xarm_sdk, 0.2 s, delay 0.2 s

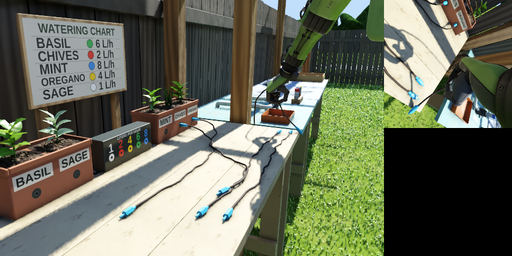R -94 -820 127, -42 -23 -88, 80 -56 -23, 0, tips 17 39 106, 19 54 107, 6 43 67, -10 41 59. Base. Camera 481 403 370, -15 -95 -26, -99 15 0
arm.set_servo_cartesian([-93.8, -820.2, 126.7, -165.1, 25.0, 61.3])
arm.set_gripper_position(0)
arm.move_thumb(17.3, 39.0, 106.5)
arm.move_index(18.9, 54.5, 107.0)
arm.move_middle(6.1, 43.3, 66.9)
arm.move_ring(-10.2, 40.9, 58.9)
base.move(0.0, 0.0, 0.0)

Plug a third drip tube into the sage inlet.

arm.set_servo_cartesian([-93.7, -820.1, 174.6, -165.1, 25.0, 61.3])
arm.set_gripper_position(4)
arm.move_thumb(18.9, 49.8, 99.4)
arm.move_index(20.3, 45.3, 101.6)
arm.move_middle(6.1, 44.3, 62.9)
arm.move_ring(-10.2, 41.9, 56.9)
base.move(0.1, 0.0, 0.0)
